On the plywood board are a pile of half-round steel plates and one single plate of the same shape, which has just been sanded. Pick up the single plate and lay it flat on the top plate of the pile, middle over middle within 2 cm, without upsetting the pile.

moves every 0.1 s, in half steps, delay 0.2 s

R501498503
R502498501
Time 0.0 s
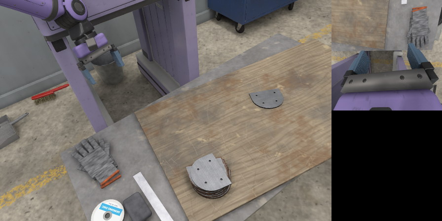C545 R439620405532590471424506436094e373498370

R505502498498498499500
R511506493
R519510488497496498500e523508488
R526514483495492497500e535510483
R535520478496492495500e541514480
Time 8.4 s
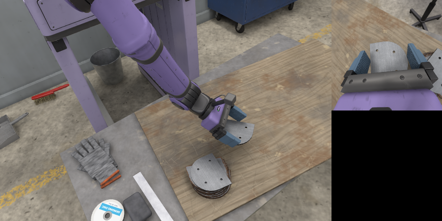C545 R533660369576557469462500408093e462534364

R432506420500522500500e449504489
R437510428500518500500e454508492
R448514438500512500500e461512496
R463518456e472518500
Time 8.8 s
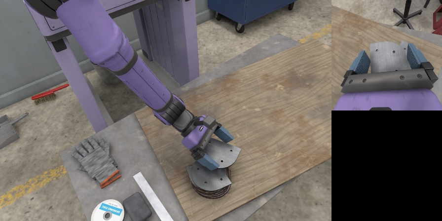C545 R518662351569557456446500416093e450534361

R477518476
R488508489
R497500498
hold
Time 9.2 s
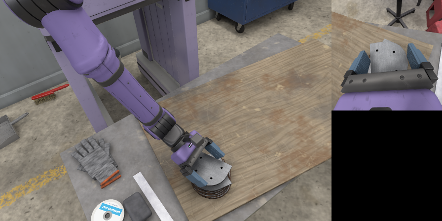C545 R511666342568558454443500418093e443537360

hold
hold
R499496502
hold
R501496503
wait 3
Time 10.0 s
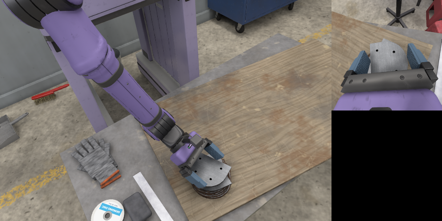C545 R511666342568558454444500417093e443538360

R499500502
R499504502
R499506502
R499506502
R500508500
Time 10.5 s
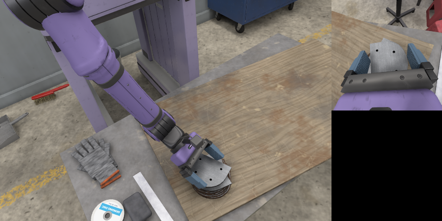C545 R511667342568558454444500417093e443539360

R500508500
R500506500
R499496502
hold
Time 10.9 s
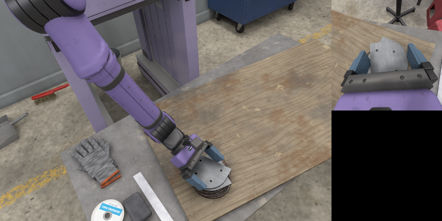C545 R511669342568557454444500417093e443541361

hold
hold
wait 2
R502498501500500500510
hold
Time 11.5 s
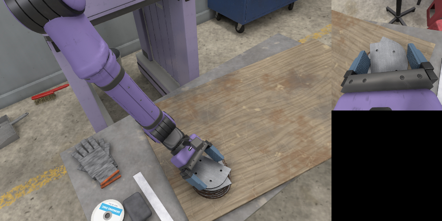C545 R511669342567558454444500417093e443541361

R499496502
R499494502
R499488502
R499480502
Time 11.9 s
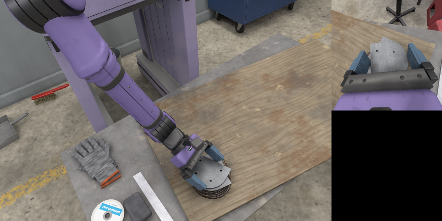C545 R511669342567558454444500417094e443540361

R494466506
R487450515e470462488
R476436526e449454485
R469428535
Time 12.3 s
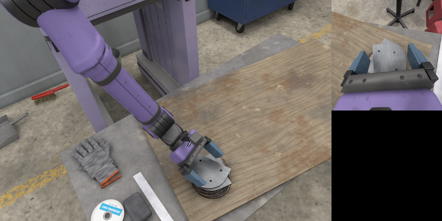C545 R510663343567558454444500417094e442537360

R463426541
R460434542
R465450538
R475468527
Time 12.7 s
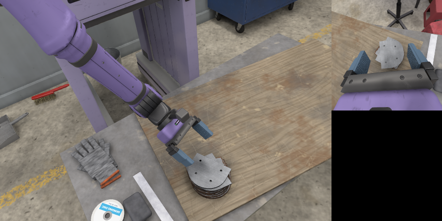C545 R503648351567558454443500418094e432524357

R486482517e496486500
R493492508
hold
hold
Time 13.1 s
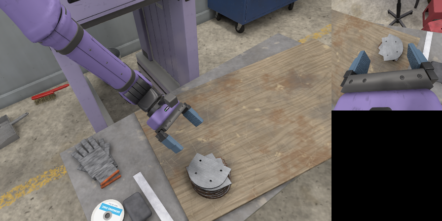C545 R498642356567558454443500418094e428517356

hold
hold
hold
hold
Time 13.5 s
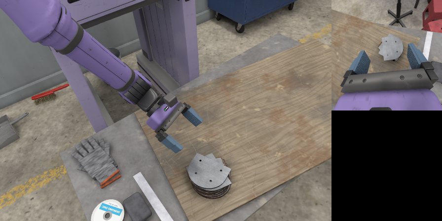C545 R498642356567558454443500418094e428517356

hold
hold
hold
hold
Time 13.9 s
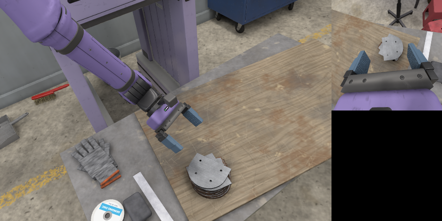C545 R498642356568558454443500418094e428517356

done
